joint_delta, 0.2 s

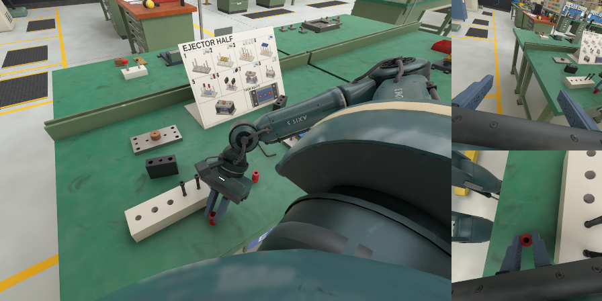R joints 61 82 -90 131 -84 51 -57, 276 -209 36, -6 53 -84, 99 10 -1, 18. L joints -30 31 76 133 -66 83 -35, 277 390 265, 79 -53 -32, -56 -83 0, 110. Torso joints 387. Base. Head -46 45. Camera 86 -58 498, 49 -50 -71, -72 -70 0

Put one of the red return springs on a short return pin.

R512510512512511519514491 L500500501500501500500500 B500500500
